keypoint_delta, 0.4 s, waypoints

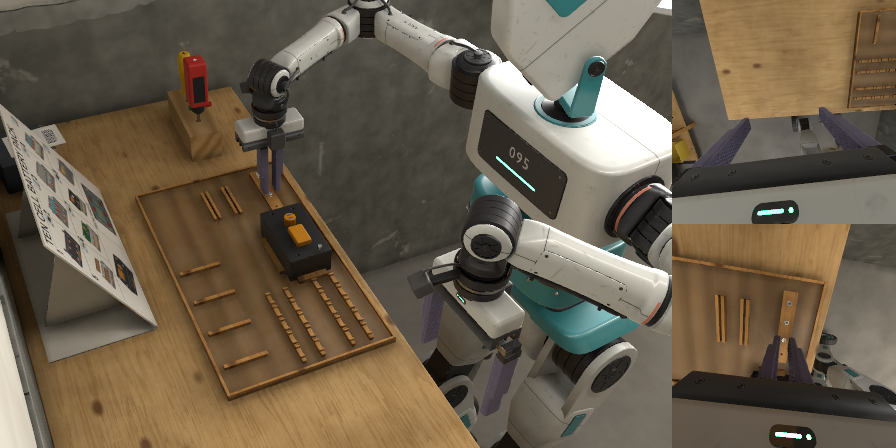R -87 1105 1338, 0 100 0, 90 0 44, 15. L 208 893 703, 0 100 0, -50 0 86, 128. Base. Camera 1154, 3 67 74, 100 -5 0

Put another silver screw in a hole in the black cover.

R500518500508500504492500496 L500500500 B500500500
